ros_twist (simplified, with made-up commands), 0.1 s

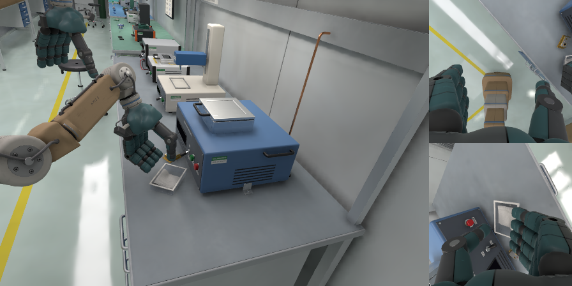R 602 -458 905, 9 -47 -88, -15 86 -48, 46, tips 0 -37 180, 43 35 183, 14 35 183, -14 35 183, -43 35 183. L 644 -63 1103, 0 0 -100, 0 -100 0, 156, tips 0 97 180, 43 -93 183, 14 -93 183, -14 -93 183, -43 -93 183. Camera 39 -860 1388, 80 31 -52, 43 -90 11

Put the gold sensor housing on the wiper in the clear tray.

right_twist: {linear: {x: -0.005, y: 0.008, z: 0.010}, angular: {x: 0.02, y: 0.00, z: -0.03}}
right_gripper: {position: 0.046}
right_thumb: {thumb_x: 0.000, thumb_y: 0.000, thumb_z: 0.000}
right_index: {index_x: 0.000, index_y: 0.000, index_z: 0.000}
right_middle: {middle_x: 0.000, middle_y: 0.000, middle_z: 0.000}
right_ring: {ring_x: 0.000, ring_y: 0.000, ring_z: 0.000}
right_little: {little_x: 0.000, little_y: 0.000, little_z: 0.000}
left_twist: {linear: {x: 0.000, y: 0.000, z: 0.000}, angular: {x: 0.00, y: 0.00, z: 0.00}}
left_gripper: {position: 0.156}
left_thumb: {thumb_x: 0.000, thumb_y: 0.000, thumb_z: 0.000}
left_index: {index_x: 0.000, index_y: 0.000, index_z: 0.000}
left_middle: {middle_x: 0.000, middle_y: 0.000, middle_z: 0.000}
left_ring: {ring_x: 0.000, ring_y: 0.000, ring_z: 0.000}
left_little: {little_x: 0.000, little_y: 0.000, little_z: 0.000}
